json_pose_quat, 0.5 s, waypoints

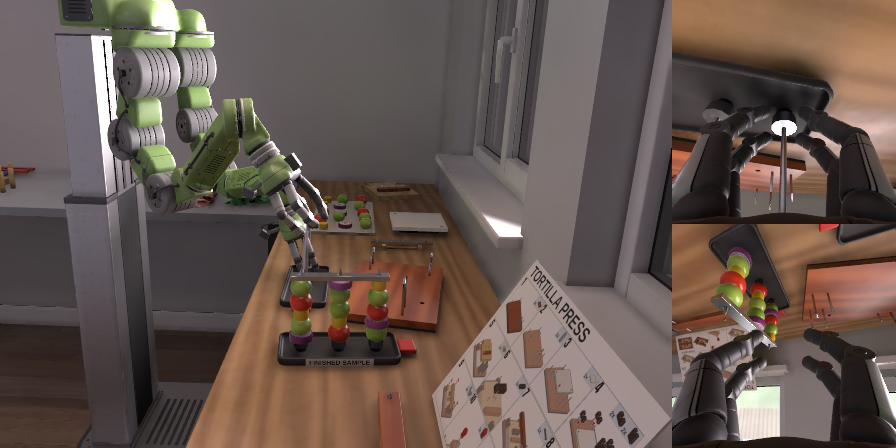R 474 -430 247, 59 -16 -79, 26 96 0, 44, tips 18 -30 147, 18 30 147, -18 30 146, -18 -30 147. L 450 -124 34, 33 5 -94, -15 99 0, 29, tips 19 22 146, 18 -23 147, -18 -22 147, -18 22 146. Base. Camera 537 -1549 585, -1 96 -29, 100 2 2
{"right": {"position": [0.474, -0.430, 0.247], "rotation": [0.323, 0.125, 0.937, -0.043], "gripper": 0.044, "thumb": [0.018, -0.030, 0.147], "index": [0.018, 0.030, 0.147], "middle": [-0.018, 0.030, 0.146], "ring": [-0.018, -0.030, 0.147]}, "left": {"position": [0.450, -0.124, 0.034], "rotation": [0.171, -0.073, 0.983, 0.011], "gripper": 0.029, "thumb": [0.019, 0.022, 0.146], "index": [0.018, -0.023, 0.147], "middle": [-0.018, -0.022, 0.147], "ring": [-0.018, 0.022, 0.146]}, "base": [0.000, 0.000, 0.000]}

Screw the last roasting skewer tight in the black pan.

{"right": {"position": [0.475, -0.430, 0.246]}, "left": {"position": [0.451, -0.124, 0.034], "rotation": [0.175, -0.072, 0.982, 0.016], "gripper": 0.011, "thumb": [0.019, 0.013, 0.146], "index": [0.018, -0.013, 0.147], "middle": [-0.018, -0.011, 0.147], "ring": [-0.018, 0.013, 0.147]}}
